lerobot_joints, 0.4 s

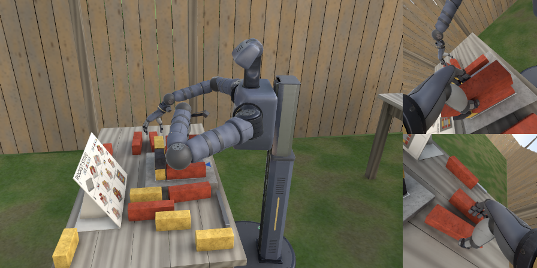R joints 67 67 -81 91 73 -41 12, 586 -370 109, 0 0 -100, 96 29 0, 72, tips 15 3 124, 21 90 126, 4 90 126, -13 91 122, -27 92 108. L joints 79 40 -76 132 82 -64 10, 348 10 246, 0 -1 -100, -14 99 -1, 44, tips 16 -15 124, 21 -74 125, 4 -74 125, -13 -74 121, -27 -73 109. Torso joints 649. Base. Camera 199 1432 951, 5 -90 -43, -100 -5 0
{"right_j1.pos": 66.6, "right_j2.pos": 67.1, "right_j3.pos": -80.8, "right_j4.pos": 91.4, "right_j5.pos": 73.1, "right_j6.pos": -41.3, "right_j7.pos": 12.0, "right_grip.pos": 75, "right_thumb_x.pos": 15.0, "right_thumb_y.pos": 3.0, "right_thumb_z.pos": 124.5, "right_index_x.pos": 20.7, "right_index_y.pos": 90.2, "right_index_z.pos": 125.7, "right_middle_x.pos": 4.0, "right_middle_y.pos": 90.3, "right_middle_z.pos": 125.9, "right_ring_x.pos": -12.7, "right_ring_y.pos": 90.9, "right_ring_z.pos": 121.6, "right_little_x.pos": -27.5, "right_little_y.pos": 91.9, "right_little_z.pos": 108.3, "left_j1.pos": 79.2, "left_j2.pos": 40.3, "left_j3.pos": -76.0, "left_j4.pos": 132.2, "left_j5.pos": 82.3, "left_j6.pos": -63.6, "left_j7.pos": 9.9, "left_grip.pos": 46, "left_thumb_x.pos": 15.8, "left_thumb_y.pos": -15.0, "left_thumb_z.pos": 124.4, "left_index_x.pos": 21.4, "left_index_y.pos": -74.1, "left_index_z.pos": 125.3, "left_middle_x.pos": 4.3, "left_middle_y.pos": -74.2, "left_middle_z.pos": 125.2, "left_ring_x.pos": -12.6, "left_ring_y.pos": -74.0, "left_ring_z.pos": 121.4, "left_little_x.pos": -27.0, "left_little_y.pos": -73.2, "left_little_z.pos": 109.1, "t1.pos": 648.5, "forward.pos": 0.0, "left.pos": 0.0, "turn_left.pos": 0.0}

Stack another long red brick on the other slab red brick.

{"right_j1.pos": 66.9, "right_j2.pos": 67.2, "right_j3.pos": -80.7, "right_j4.pos": 91.8, "right_j5.pos": 73.3, "right_j6.pos": -41.8, "right_j7.pos": 12.4, "right_grip.pos": 75, "right_thumb_x.pos": 15.1, "right_thumb_y.pos": 3.0, "right_thumb_z.pos": 124.5, "right_index_x.pos": 20.6, "right_index_y.pos": 90.1, "right_index_z.pos": 125.8, "right_middle_x.pos": 4.0, "right_middle_y.pos": 90.1, "right_middle_z.pos": 125.9, "right_ring_x.pos": -12.7, "right_ring_y.pos": 90.9, "right_ring_z.pos": 121.6, "right_little_x.pos": -27.5, "right_little_y.pos": 92.1, "right_little_z.pos": 108.2, "left_j1.pos": 79.6, "left_j2.pos": 39.1, "left_j3.pos": -76.9, "left_j4.pos": 131.9, "left_j5.pos": 80.2, "left_j6.pos": -63.6, "left_j7.pos": 13.2, "left_grip.pos": 31, "left_thumb_x.pos": 14.7, "left_thumb_y.pos": -47.0, "left_thumb_z.pos": 115.5, "left_index_x.pos": 20.8, "left_index_y.pos": -56.6, "left_index_z.pos": 121.2, "left_middle_x.pos": 4.7, "left_middle_y.pos": -64.2, "left_middle_z.pos": 122.1, "left_ring_x.pos": -11.8, "left_ring_y.pos": -70.8, "left_ring_z.pos": 120.8, "left_little_x.pos": -26.5, "left_little_y.pos": -70.9, "left_little_z.pos": 109.0, "t1.pos": 645.2, "forward.pos": 0.0, "left.pos": 0.0, "turn_left.pos": 0.0}
